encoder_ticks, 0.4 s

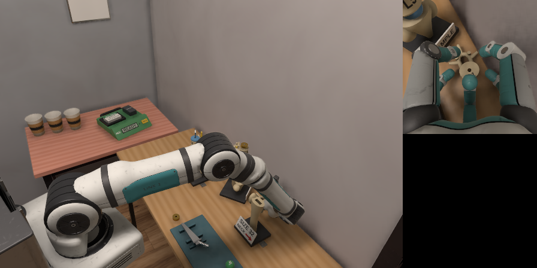R joints 28 74 69 -107 -54 -169, 743 -147 47, 51 60 -62, 12 -76 -64, 50, tips 0 -39 147, 37 -12 147, 23 32 146, 12 -17 93, -37 -12 146. Torso joints 733. Base. Camera -75 -541 963, 60 57 -56, 70 -72 1
2369,2889,2829,829,1437,129,50,0,-39,147,37,-12,147,23,32,146,12,-17,93,-37,-12,146,733,0,0,2048

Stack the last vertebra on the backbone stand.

2365,2921,2800,834,1441,122,49,0,-39,147,37,-12,147,23,31,146,12,-17,93,-37,-12,147,733,0,0,2048
